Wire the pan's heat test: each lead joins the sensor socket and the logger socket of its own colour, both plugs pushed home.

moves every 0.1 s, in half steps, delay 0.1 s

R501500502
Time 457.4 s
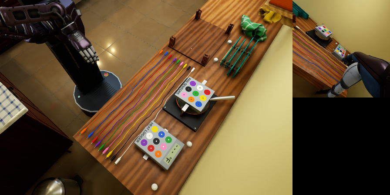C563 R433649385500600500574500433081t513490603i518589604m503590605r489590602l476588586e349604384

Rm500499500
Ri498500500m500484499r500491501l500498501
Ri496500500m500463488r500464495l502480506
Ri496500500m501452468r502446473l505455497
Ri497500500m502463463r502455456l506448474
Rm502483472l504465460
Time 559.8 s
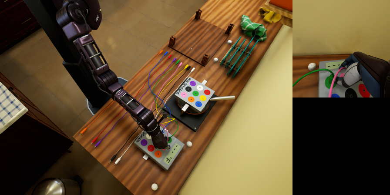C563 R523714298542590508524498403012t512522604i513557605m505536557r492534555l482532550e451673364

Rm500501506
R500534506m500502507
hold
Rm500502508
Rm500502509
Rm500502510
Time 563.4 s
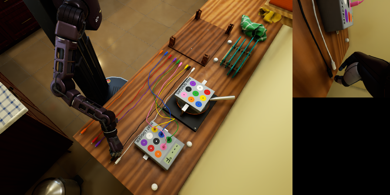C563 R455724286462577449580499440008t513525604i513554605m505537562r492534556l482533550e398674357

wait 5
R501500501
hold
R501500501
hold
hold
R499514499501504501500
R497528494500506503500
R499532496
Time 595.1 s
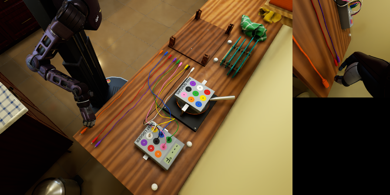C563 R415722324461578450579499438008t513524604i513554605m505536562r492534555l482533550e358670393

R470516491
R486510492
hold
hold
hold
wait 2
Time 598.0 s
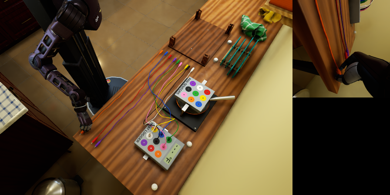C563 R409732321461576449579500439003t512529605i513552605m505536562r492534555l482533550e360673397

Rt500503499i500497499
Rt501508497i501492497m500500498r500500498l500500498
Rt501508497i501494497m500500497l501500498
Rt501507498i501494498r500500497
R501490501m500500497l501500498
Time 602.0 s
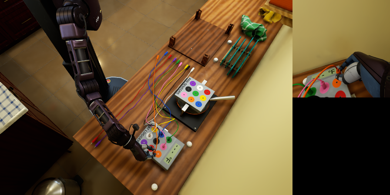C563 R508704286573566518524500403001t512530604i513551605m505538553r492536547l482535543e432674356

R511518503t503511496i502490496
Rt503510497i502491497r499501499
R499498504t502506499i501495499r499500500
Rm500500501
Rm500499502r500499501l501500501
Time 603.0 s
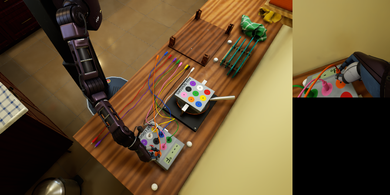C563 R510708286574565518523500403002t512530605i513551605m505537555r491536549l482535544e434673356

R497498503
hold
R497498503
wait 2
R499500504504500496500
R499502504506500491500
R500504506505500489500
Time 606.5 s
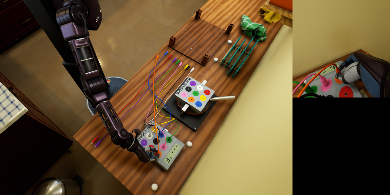C563 R510713286579558521523503403000t513531604i515551605m505538553r491536547l482535543e437673356

hold
Rt503521490i502478490
hold
hold
R500500506
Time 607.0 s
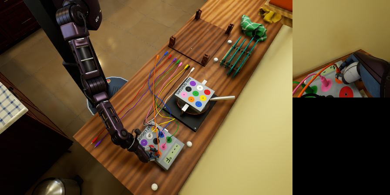C563 R510713286579558521523503403000t513531604i514551605m505538553r491537547l482535543e437672356

R499496504t503516493i502483493
R499496504t501506498i500494498
Rt500499500i500501500
Rt500497500i500503500
Rt501495500i501505500
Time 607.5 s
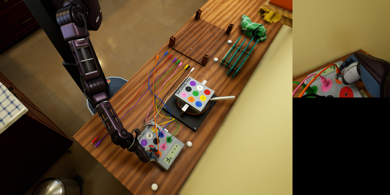C563 R510712286578558521523504403003t512529604i514553605m505538553r491537547l482535543e436673356

Rt501492500i500506500m500499504r500498502l500500501
Ri499504500m500500505r500499503l500498504
Rt500496501i499501500m500501506r500498505l500499504
R500496503499500501500i499499500m500500505r500499503l500499502
R504494504497500506500m500500504r500500502l500500501
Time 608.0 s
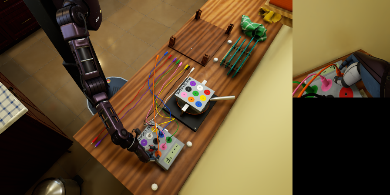C563 R510712286578559521524503403013t513522605i513557605m505538559r492534552l481533547e436673356

R506492506497500511500m500500502r500500502l501500501
R510490507495500517500m500500502l500500502
R513492510493498521500
R517490511492498526500r500500502l500500501
R519490512491500530500l501500501
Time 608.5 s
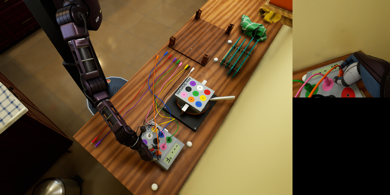C563 R513711288567572518524503403013t513522605i513557605m505537562r492534554l481533549e436672356

R519490512489500531500
R516492512491500530500r500499501
R513492512492500526500l500500501
R513494512493500521500
R512496511495498517500m500499500
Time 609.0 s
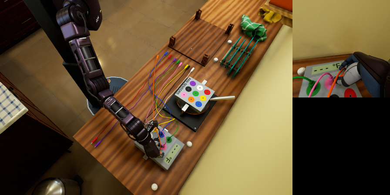C563 R516710290547588512523501403013t513522605i513557605m505537562r492533556l482533550e442670356

R510496513496498513500m500499500
R509502511496498507500
R507512510
R503520506
R500526503
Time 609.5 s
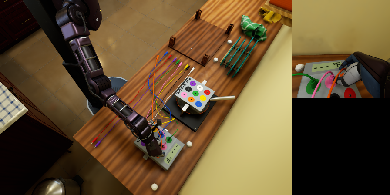C563 R516712290541591510524499403012t513522605i513557605m505537561r492533556l482533550e444669356

R497534500501500501500
R497542500t500500499m499500503
R499544501m499499505
R500542506m499500508
R504538510m500500510
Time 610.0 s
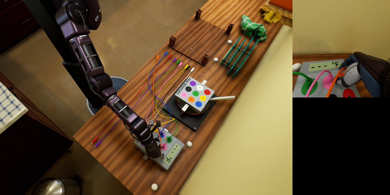C563 R514715288541591509524499403012t513522604i513557605m505536557r492533556l482533550e445667356

Rt500500501m500500508
hold
Rm500501506
Rm500501506
Rm500502506
R516506512t500499500m500502507
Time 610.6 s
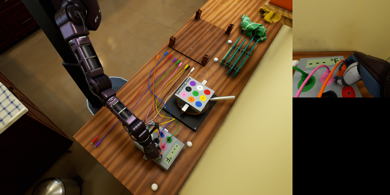C563 R514717288541591510523500403011t513522605i513557605m505535561r492533556l482533550e445668356

R516486512
R517466511
R519460510
R513472510
R513488510
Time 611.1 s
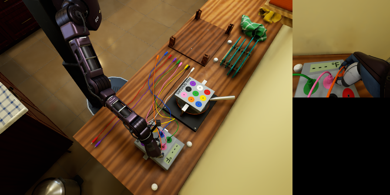C563 R516710290541591510524500403013t513522605i513557605m505537567r492533556l482533550e443669356

R511498511m500499501
R511506511m500499500
R510512510m500499499
R506520506
R503528503m500500499
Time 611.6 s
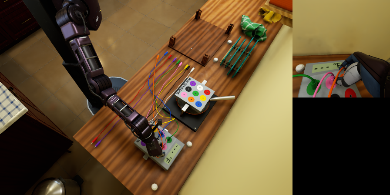C563 R517711290541591509524499403013t512521605i513557605m505536565r492533556l482533550e444668356

R500538503m500500499
R499546501m500501499
R499546504t501501499
R502544507t500501500m500500505
R507538510m500498507
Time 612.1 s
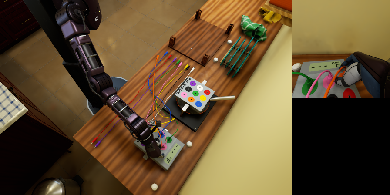C563 R515715288541591509523499403013t513522604i513557605m505537557r492533556l482533550e446667356

Rm500499507
hold
hold
Rt500499500m499501506
Rm499501507
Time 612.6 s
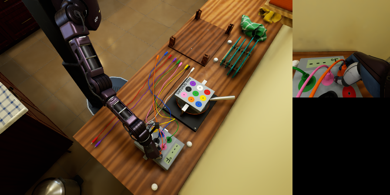C563 R514717288541591510523500403011t513523605i513557605m505535559r492533556l482533550e445668356

R517506511t500498500
R512498511m500502508
R507488510
R510478510t500501500m500503506
R514470508t500501500
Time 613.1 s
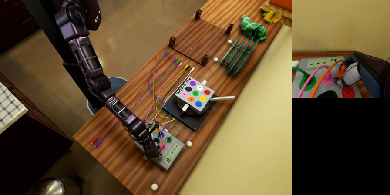C563 R514714289541591510523500403013t513521605i513557605m505537565r492533556l482533550e443669356

R517468511
R516472510m500501503
R517486511
R517494511m500501500
R514504511m500500499
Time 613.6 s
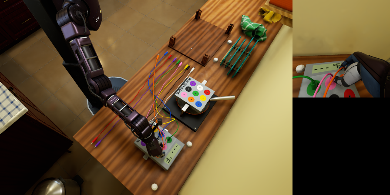C563 R517709291541591510523500403013t513522605i513557605m505538568r492533556l482533550e444668356

R510510507
R506514506m500499499
R506518506m500499498
R503520503m500499498
R501518501m500499498
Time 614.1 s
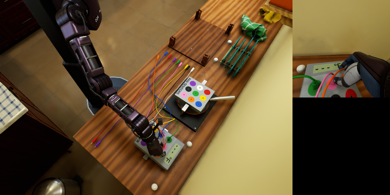C563 R517711291541591510524500403014t512520605i513557605m505538564r492533556l482533550e445668356

R499518501m500498498
R497518500t502502500
Rm500498499
R500512503t502502499
Rt503503499
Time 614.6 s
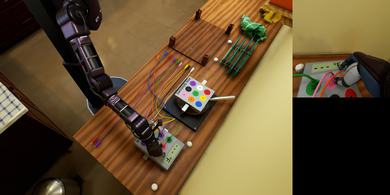C563 R517712290541591510524500403013t511521605i513557605m505535559r492533556l482533550e445668356

Rm500499502
Rm500500504
Rm500501504
Rt503503500
R500510503m500502505
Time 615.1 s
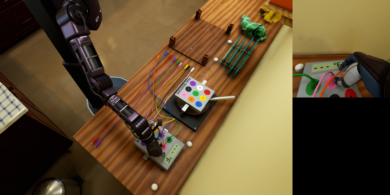C563 R517712290541591510524500403012t512521604i513557605m506535560r492533556l482533550e445668356

R499512501m500501504
R497514500
R496516501m499501504
R497518503m499501505
R499524501
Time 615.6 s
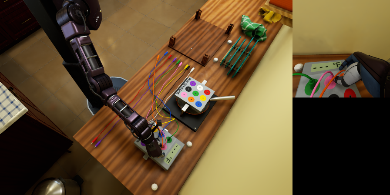C563 R516712290541591509524499403010t514523604i513557605m505535560r492533556l482533550e445668356

R500530503
R500534506t499499500m500502506
R500538506t499498500m500503508
R500540506t498498500
R500540506m499503509
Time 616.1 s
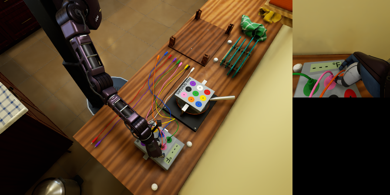C563 R516713289541591508524498403012t513522604i513557605m506536559r492533556l482533550e446667356

Rm499502508
R499534507m499502510
hold
Rm500502511
Rm500503510
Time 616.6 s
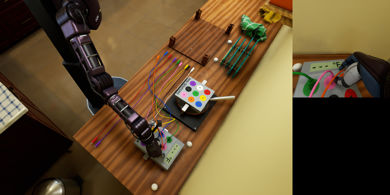C563 R517714289541591508524498403012t512522604i513557605m505536560r492533556l482533550e447667356

Rm500503510
Rm499503511
hold
R499530507
R500512506
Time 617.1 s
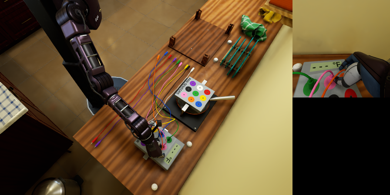C563 R516713289541591508524498403012t512522604i513557605m505537561r492533556l482533550e446667356

R497494503m500502510
R489478492503498500500
R474468481500496503500m500501506
R452468484493492510500
R433478494488488519500m500499494e435500479
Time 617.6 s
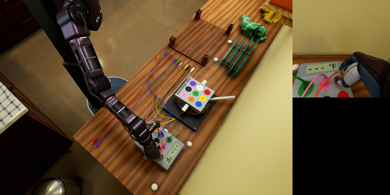C563 R511708286536593508526498404013t512522604i513557605m505538572r492533556l482533550e440667353

R421494501485484524500t500505499i500495499m500499491r500500499e423506482
R417510506484482526500t500501500i499499500r500501500e421508487
R417520511482482527500t501504499i500496499m500499496r500500499
R418522513482482527500t500498501i499502501r500500501
R420524517482482527500t501503499i501496499m500499498r500500499
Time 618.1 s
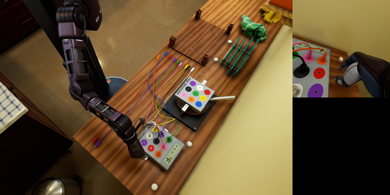C563 R489711287513599497542492410008t513525604i513553605m505537563r492534555l482533550e418670350

R418524521481482529500t501508498i501492498m500500497r500500498l500500498
R418522527482482530500t500500501i500501500m500500499r500501500l500499500
R419520533484482529500m500500501r500500501
R420518537482482527500
R422514541482484527500t500498500
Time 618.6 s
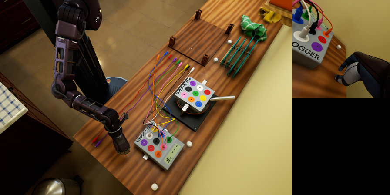C563 R466716293490597480559490420008t513525605i513553605m505537563r492534555l482532550e398669353

R424512544482484527500
R426512548482482530500
R426512551482482530500
R426510551482482527500e434482528
R427510547483484526500
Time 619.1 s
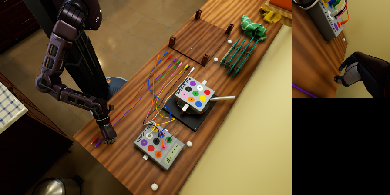C563 R445719305471587461573494432009t513524604i513554605m505537563r492534555l482532550e379667361

R431512539485486524500
R437516531488488521500
R445516519490490516500
R458516504494494509500
R472516495
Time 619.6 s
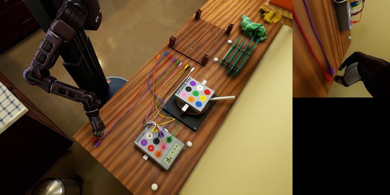C563 R429722311462577449580500440009t513524604i513554605m505537563r492534555l482532550e367664369

R489510495
R499504499
hold
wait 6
R504500501
hold
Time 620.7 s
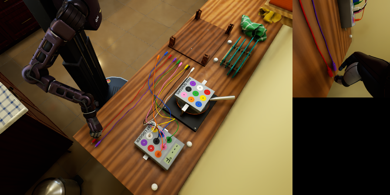C563 R427724310462577449580500440009t513524604i513554605m505537563r492534555l482532550e367664369

hold
R503502500
R501514496499502501500
R500528494
R500532494
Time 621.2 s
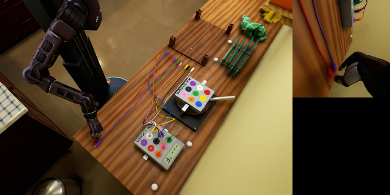C563 R427726309461577449580500440009t513524604i513554605m505537563r492534555l482532550e368666370

R501530499e511512500
R501524501
R501516501
R501508501
hold
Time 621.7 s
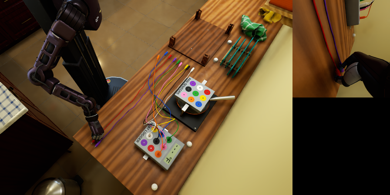C563 R427732308461576449580500440009t513524604i513554605m505537563r492534555l482532550e370669370

hold
Rt500504500i500496500
hold
Rt500504500
Rt500504500i501495500
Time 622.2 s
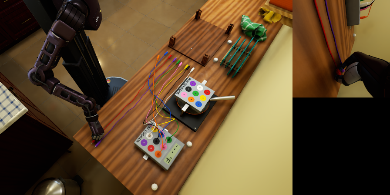C563 R427732308461576449580500440004t513527604i513552605m505537563r492534555l482532550e370669370

Rt500504500i501495500
Rt500499500i500497500
Rt501505499i501494498m500500499l501501500
Rt501510497i502489496m500500497r500500498l501501498
Rt502514495i503486494
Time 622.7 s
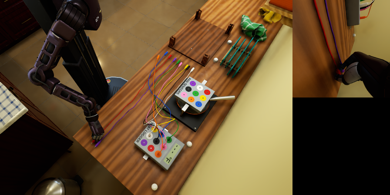C563 R427732308461576449580500440002t513529605i513550606m505537562r492534555l482533550e370669370

R500492503t501513495i502487495m500500497r500500497
R500482503t501514495i502486495m500500497l500500498
R501468501t501512496i501488496r500500498
R503462500t501508498i501492498m500500497r500500498l500500498
R501474501t501506498i501494498r500500498l500500498
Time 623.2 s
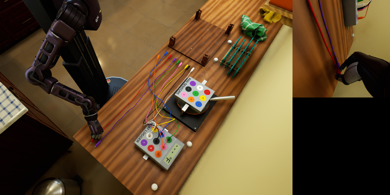C563 R427727309461577449580500440002t513529604i513550606m505537558r492534552l482533547e368665369

Rm500500497r500500498
Rr500501498l500501499
Rm500500499l500501499
R504496501
R516480498501502499500
R528462497504504493500
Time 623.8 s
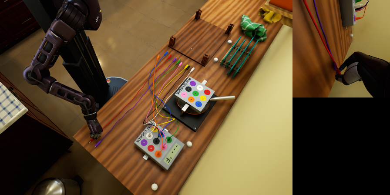C563 R427725308461577449580500440002t513528604i513550605m505537555r492535549l482534545e368664368

R535454492510506484500
R538456492515508479500e508494486
R542456491518510473500e513506493
R546456489519512469500
R548460488519514469500
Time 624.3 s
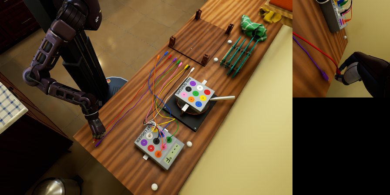C563 R438714306473588461574493434002t513528604i513550605m505537555r492535549l482534545e371663364

R549464489519514471500
R552466489521512470500
R554468488519512469500
R554472488519512469500
R554476488519512469500
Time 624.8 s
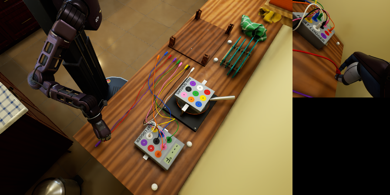C563 R452705303497598481563487423002t513528604i513550605m505537555r492535549l482534544e379665360

R554480488519512469500
R556480488519512469500
R558484489519512471500
R558486489519514471500
R556488488519514469500
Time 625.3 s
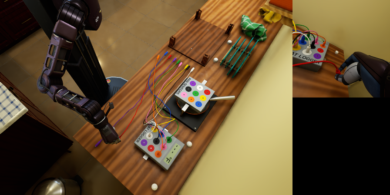C563 R467700300523597498550486414002t513528604i513550605m505537555r492535549l482534544e389669356

R558488486519512469500
R559492488519512469500e542508491
R559494488519512469500e544510492
R556500488521512470500t501508498i501493498r500501500
R556506488521512470500t501507498
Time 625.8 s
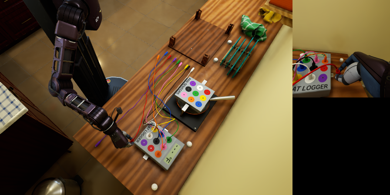C563 R483698297550586511536491407002t513528604i513550605m505537555r492535549l482534544e401672355

R554514488518512470500t501508498
R551520488516512471500
R548524491515512476500t501509497i501491497
R541528495512510481500t501511497i502490497m500500499r499500499l500500499
R532530498505506489500t501509497i501491497m500501498r499501498l500501499
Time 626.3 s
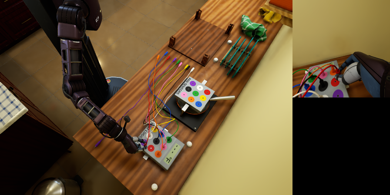C563 R498702293571568518525499403002t513529604i513550605m505537555r492535549l482534544e414677357

R523528500503502494500t501507498i501493498m500500499r500500499l500500499
R513516501
Rm500500501r500500501l501499501
R500498503499500501500m500500501r500500501
hold
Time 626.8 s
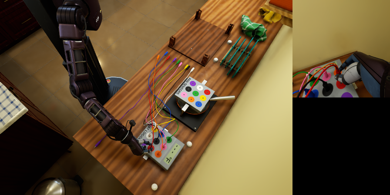C563 R502707293574565518523500403002t513529604i513550606m505537554r492536548l482534544e418678357

hold
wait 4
R497498503
hold
hold
hold
